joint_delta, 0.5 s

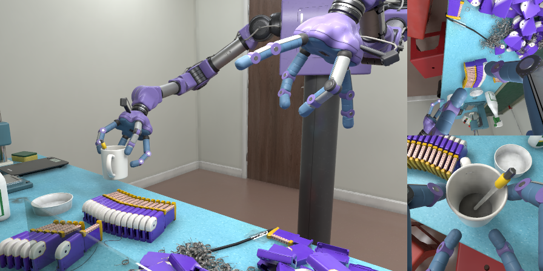R joints -6 57 87 -123 41 -71, 637 -599 857, 73 7 -68, -40 -77 -51, 87, tips 0 -62 178, 63 5 179, 0 45 175, -45 0 175. L joints 64 -17 45 52 -114 -86, 796 -48 1050, 17 -42 -89, 78 61 -14, 46, tips 0 33 179, 146 0 158, 0 -32 179, -146 0 157. Camera 1426 -2 1100, -92 -36 -18, -36 93 -1

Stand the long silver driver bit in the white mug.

R516451462492493451485t500511498i485487497m500500500r500500500 L500500501500499501501t500500500i500500500m500499500r500500501
